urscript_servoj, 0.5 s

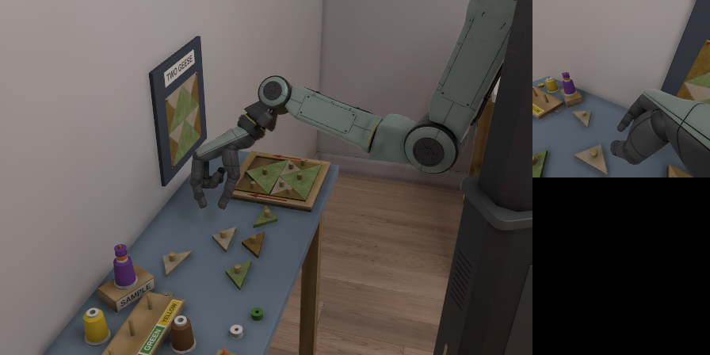R joints -48 7 93 38 -74 -15, 285 478 917, -46 16 -87, 33 94 0, 10, tips 19 36 149, 21 77 150, 8 52 89, -13 49 79. Torso joints 772. Base. Camera -757 566 1603, 84 -16 -52, -19 -98 -1
servoj([-0.8421, 0.1240, 1.6177, 0.6593, -1.2885, -0.2579])
rq_move(234)
set_thumb([0.019, 0.036, 0.149])
set_index([0.021, 0.077, 0.150])
set_middle([0.008, 0.052, 0.089])
set_ring([-0.013, 0.049, 0.079])
set_torso([0.772])
set_base([0.000, 0.000, 0.0000])

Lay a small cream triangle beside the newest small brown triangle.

servoj([-1.0655, 0.3567, 1.2756, 0.7234, -1.3364, -0.4714])
set_thumb([0.020, 0.036, 0.149])
set_index([0.020, 0.076, 0.150])
set_middle([0.008, 0.053, 0.089])
set_base([0.000, 0.000, 0.0001])
